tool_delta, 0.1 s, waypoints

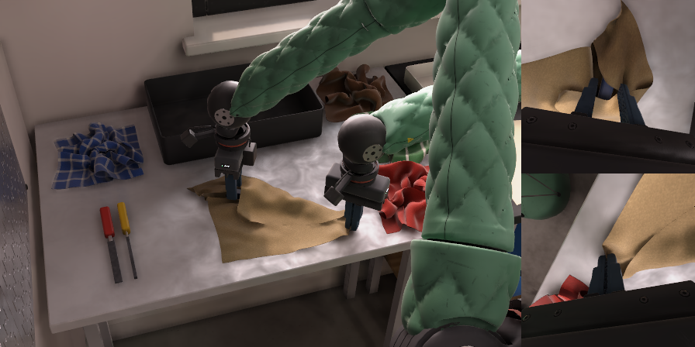R 180 926 914, 0 100 0, -91 0 42, 2. L -55 917 1008, 0 100 1, 20 -1 98, 31. Camera 943, 0 66 75, 100 0 0

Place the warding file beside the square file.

R500500500500500499499 L486499504
